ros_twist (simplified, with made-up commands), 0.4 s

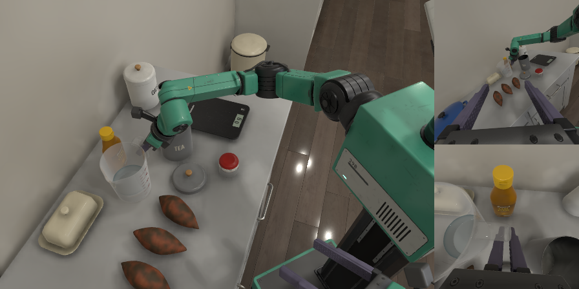R 495 -487 111, 41 -40 -82, -71 -70 -2, 10. L 349 52 371, 31 -89 -33, -93 -22 -29, 80. Camera 559 168 920, -27 -56 -79, -90 43 0

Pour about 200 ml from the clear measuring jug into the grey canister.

right_twist: {linear: {x: -0.013, y: -0.006, z: 0.074}, angular: {x: -0.05, y: 0.05, z: 0.13}}
right_gripper: {position: 0.000}
left_twist: {linear: {x: 0.000, y: 0.000, z: 0.000}, angular: {x: 0.00, y: 0.00, z: 0.00}}
left_gripper: {position: 0.080}
